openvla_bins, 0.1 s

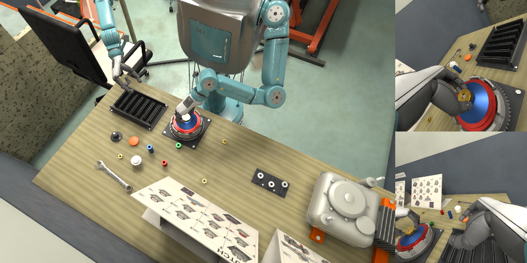R -273 -201 996, 70 60 38, -47 79 -39, 28, tips 15 17 124, 15 76 125, 6 43 74. L -52 -64 1011, 1 44 90, 81 -53 25, 28, tips 16 -23 124, 25 -65 125, 7 -67 125. Base. Camera 977, -1 -44 -90

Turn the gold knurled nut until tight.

128 128 128 128 128 128 74 128 128 128 128 128 128 128 128 128 128 128 128 128 135 142 35 128 128 128 128 128 128 128 128 128 128 128 128
